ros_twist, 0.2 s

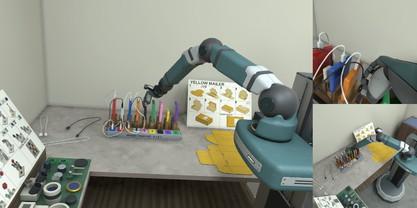R 448 -647 142, 39 -3 -92, 4 -100 5, 0, tips 18 35 106, 19 56 108, 7 45 62. Base. Camera 515 740 707, -9 -93 -37, -99 6 10

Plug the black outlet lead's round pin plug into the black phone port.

twist: {linear: {x: -0.011, y: -0.002, z: -0.006}, angular: {x: 0.00, y: 0.00, z: 0.00}}
gripper: {position: 0.000}
thumb: {thumb_x: 0.005, thumb_y: 0.021, thumb_z: -0.020}
index: {index_x: 0.002, index_y: -0.015, index_z: -0.020}
middle: {middle_x: 0.000, middle_y: 0.000, middle_z: 0.000}
cmd_vel: {linear: {x: 0.000, y: 0.000}, angular: {z: 0.00}}
